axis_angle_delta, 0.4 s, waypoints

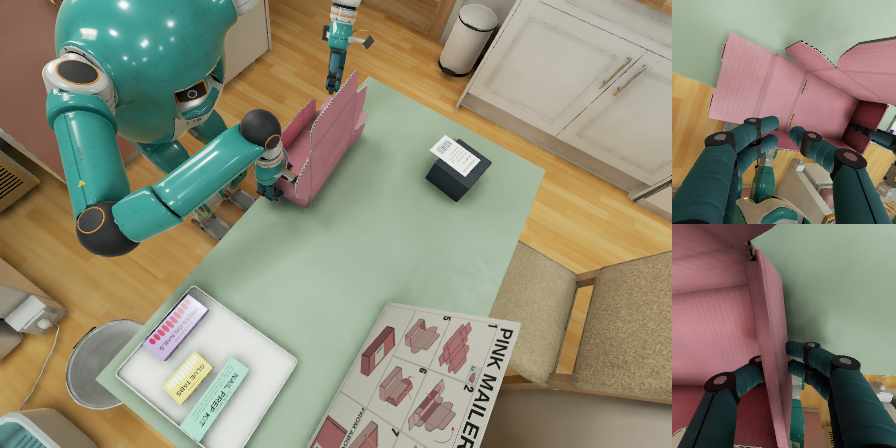R 480 -105 31, 0 13 -99, 1 -99 -13, 4, tips 0 -12 145, 12 8 144, -12 10 144. L 440 192 114, 17 -40 -90, 35 -83 43, 12, tips 0 15 145, 12 -14 147, -12 -14 147. Base. Camera 764 -424 717, -15 41 -90, 84 53 10

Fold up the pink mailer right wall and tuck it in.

right position: 0.0 0.0 -0.1; rotation: -0.17 -0.10 -0.98 0.7; gripper: 0.9; thumb: 0.0 -0.3 0.0; index: 0.0 0.4 0.0; middle: 0.0 0.3 0.0
left position: 0.0 0.0 0.0; gripper: 1.2; thumb: 0.0 0.0 0.0; index: 0.0 0.0 0.0; middle: 0.0 0.0 0.0
